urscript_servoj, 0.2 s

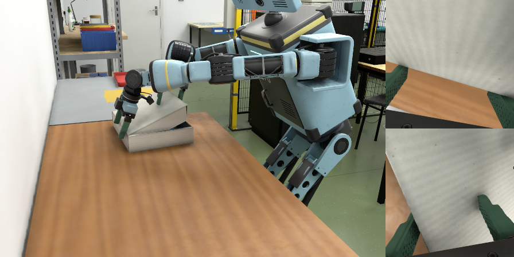R joints 101 21 -69 103 -117 103 159, 526 -60 128, 26 1 -96, 96 8 26, 72. L joints 115 -9 -107 27 -82 58 42, 729 -9 63, 36 -14 -92, -4 99 -16, 105. Torso joints 393. Base. Camera 835 1349 561, -26 -90 -35, -96 28 0
servoj([1.7681, 0.3625, -1.2064, 1.7917, -2.0506, 1.7923, 2.7673]) # right
rq_move(88) # right
servoj([2.0115, -0.1595, -1.8750, 0.4693, -1.4380, 1.0140, 0.7257]) # left
rq_move(12) # left
set_torso([0.393])
set_base([0.000, 0.000, 0.0000])

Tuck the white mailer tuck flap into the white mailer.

servoj([1.7522, 0.3735, -1.2198, 1.8136, -2.0843, 1.7711, 2.7761]) # right
rq_move(91) # right
servoj([2.0067, -0.1628, -1.8716, 0.4599, -1.4341, 1.0115, 0.7188]) # left
